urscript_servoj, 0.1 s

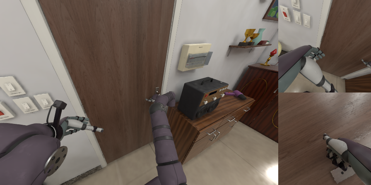R joints 7 64 -75 61 130 77 -130, 750 -534 924, 67 -4 -74, 63 55 54, 0, tips 62 113 87, 23 44 65, 5 38 54, -12 35 47, -28 39 56. L joints 0 -31 38 132 -9 37 88, 387 29 1226, 20 -71 -67, -85 -47 23, 114, tips 15 24 137, 21 -109 141, 4 -109 141, -13 -110 136, -28 -111 118. Torso joints 501. Camera 53 -40 1567, 76 -37 -53, -43 -90 0
servoj([0.1218, 1.1254, -1.3066, 1.0616, 2.2616, 1.3464, -2.2628]) # right
rq_move(255) # right
set_thumb([0.062, 0.113, 0.087]) # right
set_index([0.023, 0.044, 0.065]) # right
set_middle([0.005, 0.038, 0.054]) # right
set_ring([-0.012, 0.035, 0.047]) # right
set_little([-0.028, 0.039, 0.056]) # right
servoj([-0.0018, -0.5384, 0.6697, 2.3124, -0.1636, 0.6514, 1.5331]) # left
rq_move(0) # left
set_thumb([0.015, 0.024, 0.137]) # left
set_index([0.021, -0.109, 0.141]) # left
set_middle([0.004, -0.109, 0.141]) # left
set_ring([-0.013, -0.110, 0.136]) # left
set_little([-0.028, -0.111, 0.118]) # left
set_torso([0.501])

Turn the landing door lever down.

servoj([0.1637, 1.0941, -1.2465, 1.0255, 2.2551, 1.4151, -2.0565]) # right
set_thumb([0.060, 0.114, 0.087]) # right
set_index([0.023, 0.046, 0.063]) # right
set_middle([0.005, 0.040, 0.053]) # right
set_ring([-0.012, 0.037, 0.045]) # right
servoj([-0.0015, -0.5387, 0.6705, 2.3131, -0.1637, 0.6509, 1.5338]) # left
